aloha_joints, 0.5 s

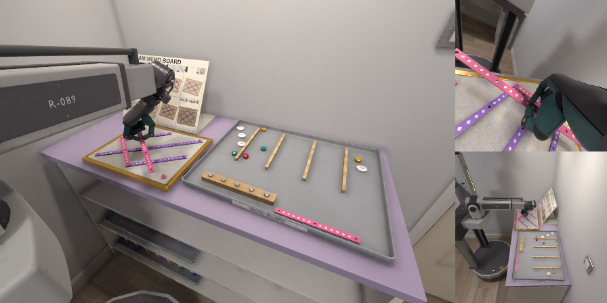R joints -19 80 112 26 -107 -128, 489 218 72, -4 -6 -100, -86 50 0, 0, tips 19 35 105, 19 59 104, 7 33 75, -8 30 68, -17 31 61. Torso joints 674. Base. Camera 124 -349 458, 69 42 -58, 51 -86 -1
[-0.326, 1.394, 0.112, 0.453, -1.873, -2.234, 0.00, 0.019, 0.035, 0.105, 0.019, 0.059, 0.104, 0.007, 0.033, 0.075, -0.008, 0.030, 0.068, -0.017, 0.031, 0.061, 0.674, 0.000, 0.000, 0.000]

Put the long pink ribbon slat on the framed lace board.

[-0.316, 1.369, 0.145, 0.444, -1.853, -2.254, 0.00, 0.018, 0.036, 0.103, 0.020, 0.056, 0.102, 0.007, 0.033, 0.076, -0.008, 0.030, 0.067, -0.017, 0.032, 0.061, 0.674, 0.000, 0.000, 0.000]
